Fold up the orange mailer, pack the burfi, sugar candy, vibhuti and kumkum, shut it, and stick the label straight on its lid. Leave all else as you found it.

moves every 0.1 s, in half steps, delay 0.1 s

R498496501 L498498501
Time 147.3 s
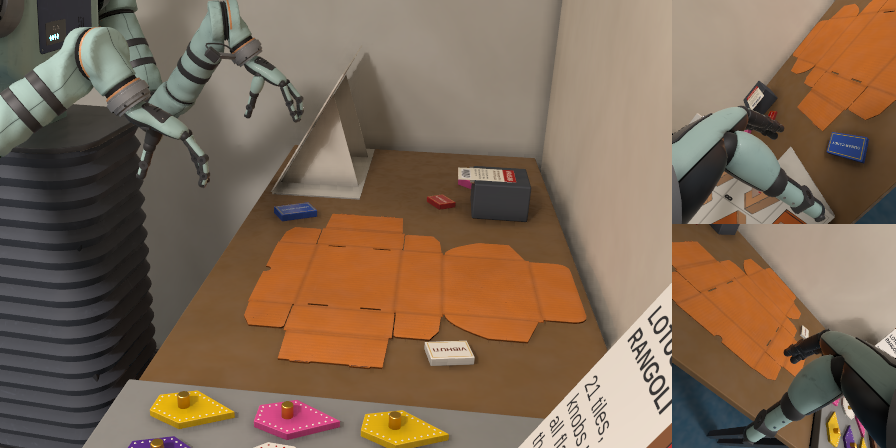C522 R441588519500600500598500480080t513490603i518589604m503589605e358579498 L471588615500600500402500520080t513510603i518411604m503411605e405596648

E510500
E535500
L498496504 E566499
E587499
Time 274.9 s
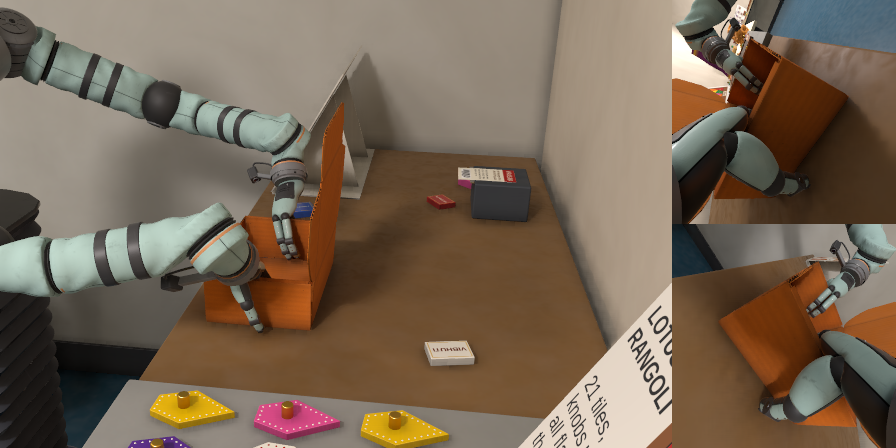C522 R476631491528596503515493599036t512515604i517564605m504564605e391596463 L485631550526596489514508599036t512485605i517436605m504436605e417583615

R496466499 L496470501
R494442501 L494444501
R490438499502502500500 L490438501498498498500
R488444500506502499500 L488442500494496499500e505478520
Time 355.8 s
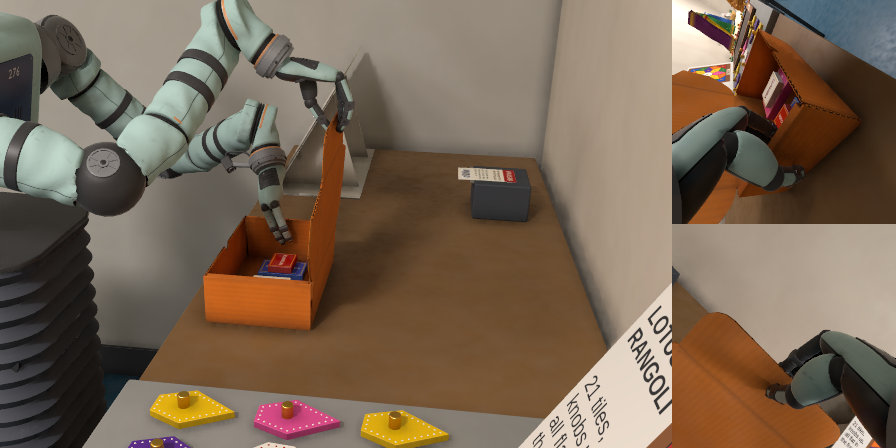C522 R502567518531595496594469487002t513530605i518545606m504545606e430572471 L481624550534594501496501600016t513475604i518448606m503446605e418610617

Rt502515494i499489495m500496497 Lt500496500i500502500m500499500
Rt504529484i498479489m500492494 Li500500499
Rt506538475i497474484m501488492 Lt499496500i500500499
Ri497476485 Lt499496500
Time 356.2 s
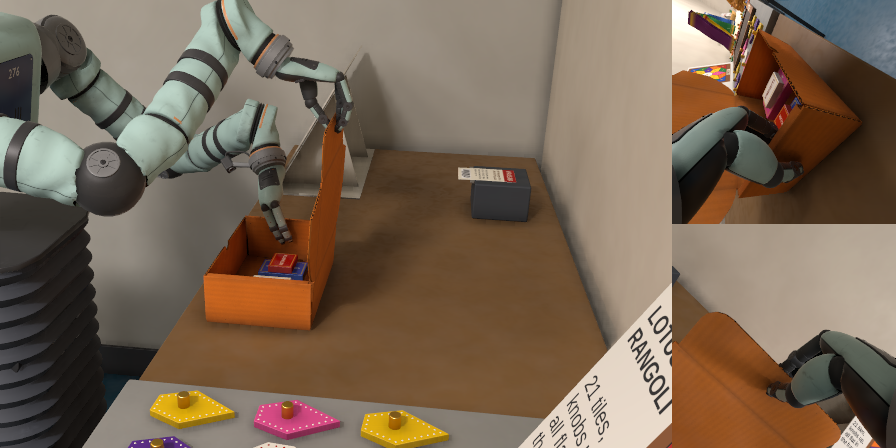C522 R502567518530595496594469487000t513532604i518542605m503543605e430572471 L481624550534594501496501600011t513471604i518449606m503445606e418610617

Rt506536477i497475485m502488493 Lt500496500
Lt500496500
Lt501493498i500505499m500503499
Lt503479490i499515494m501509496
Lt505468480i498524488m501513494
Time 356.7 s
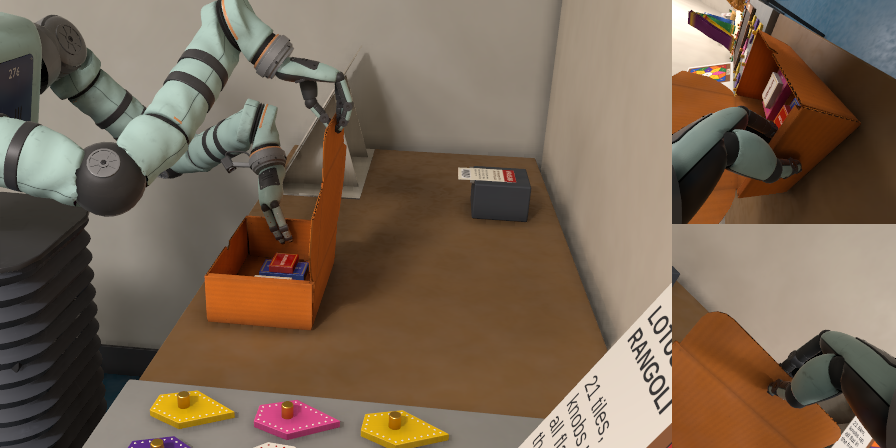C522 R502567518530595496594469487000t513533604i518542605m503543605e430572471 L481624550534594501496500600008t513468605i518449605m503446606e418610617

Lt505466478i498525486m501513494
Li498525486m500513494
hold
Li498525487
R496496499499500496500
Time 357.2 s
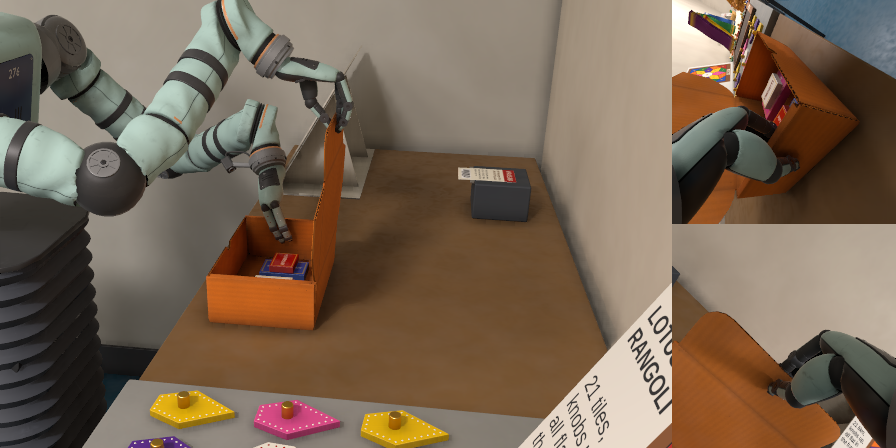C522 R502567518530595496594469487000t513533604i518542605m503543605e430572471 L481624550534594501497501600003t512466603i518451605m504448605e418610617

R490498499498500486500
R484498500496500474500
R482500500495500466500
R482500500495500464500
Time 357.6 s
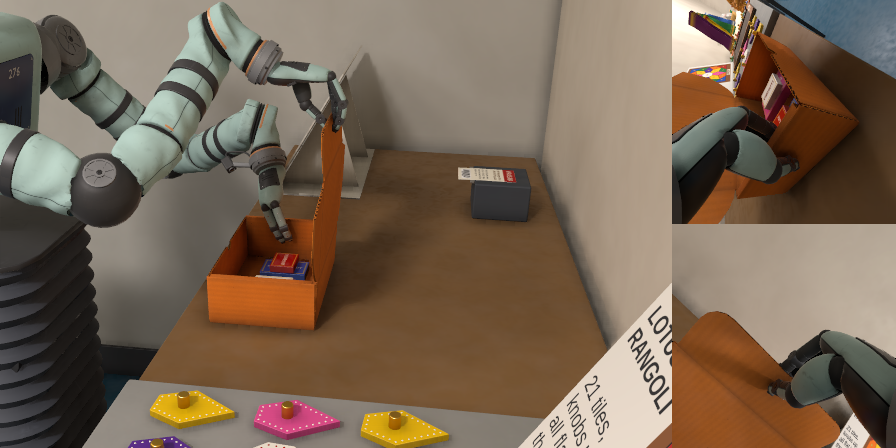C522 R500567518543590494589457487000t513533604i518542605m503543605e429575469 L481624550534594501497501600003t512466603i518451605m503448605e418610617

R484502500495500464500e487516467
R486502500495500462500e489512467
R484504500495500462500e488516469
R484506500495500462500e488516473
